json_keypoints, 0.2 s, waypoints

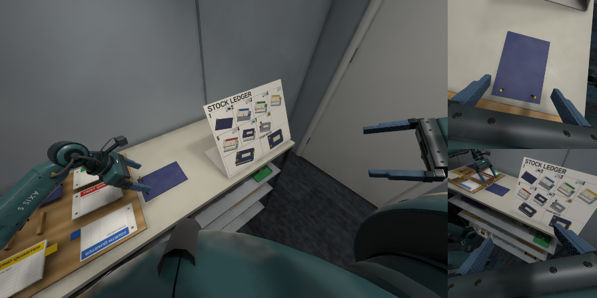R 277 -411 272, 57 64 -52, 82 -50 28, 110. L 476 206 73, 20 -45 -87, -91 -41 0, 110. Base. Camera 109 -17 520, 70 -15 -70, -21 -98 0
{"right": {"points": [208.4, -487.1, 334.4, 223.9, -378.0, 253.9, 330.1, -443.2, 290.8]}, "left": {"points": [452.4, 260.3, 177.0, 416.8, 179.6, 72.8, 535.4, 232.9, 72.2]}, "base": [0.0, 0.0, 0.000]}

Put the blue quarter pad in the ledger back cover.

{"right": {"points": [208.1, -487.6, 334.2, 223.6, -378.4, 253.7, 329.8, -443.7, 290.7]}, "left": {"points": [452.0, 260.0, 177.0, 416.6, 179.3, 72.9, 535.2, 232.5, 72.4]}, "base": [2.9, -17.8, 0.006]}
